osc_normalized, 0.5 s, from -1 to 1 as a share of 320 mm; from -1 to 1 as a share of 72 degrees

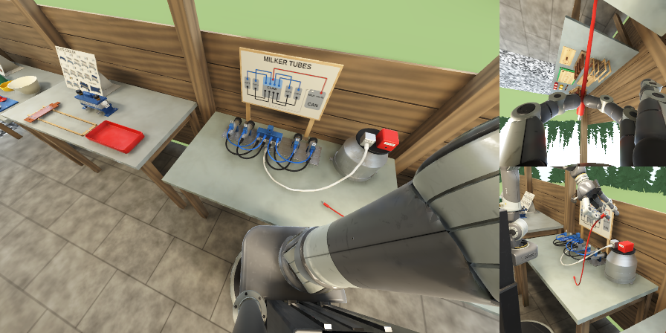R 112 -567 566, 1 -60 -80, 100 1 0, 4, tips 0 -16 158, 30 108 171, 0 11 160, -30 94 176. Base. Head 2 56. Camera 11 158 863, 56 2 -83, 3 -100 0

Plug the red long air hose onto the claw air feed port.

[0.258, 0.276, 0.032, 0.101, 0.082, 0.230, 1.00, 0.000, 0.000, 0.000, 0.000, 0.000, 0.000, 0.000, 0.000, 0.000, 0.000, 0.000, 0.000, 0.000, 0.000, 0.000, 0.000, 0.000]
